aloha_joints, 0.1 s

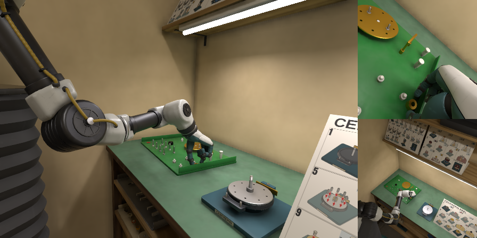R joints 12 21 79 3 -60 31, 500 -434 30, -1 0 -100, 86 -50 -1, 15, tips 15 25 124, 15 68 125, 6 43 75, -10 40 66, -21 39 59. Torso joints 426. Base. Camera -162 -671 323, 88 43 -19, 44 -90 4
[0.217, 0.372, 1.387, 0.046, -1.045, 0.537, 0.16, 0.015, 0.025, 0.124, 0.015, 0.068, 0.125, 0.006, 0.043, 0.075, -0.010, 0.040, 0.066, -0.021, 0.039, 0.059, 0.426, 0.000, 0.000, 0.000]

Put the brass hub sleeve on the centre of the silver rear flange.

[0.210, 0.365, 1.377, 0.032, -1.018, 0.545, 0.16, 0.015, 0.025, 0.124, 0.016, 0.068, 0.125, 0.006, 0.043, 0.075, -0.010, 0.040, 0.067, -0.022, 0.039, 0.059, 0.426, 0.000, 0.000, 0.000]
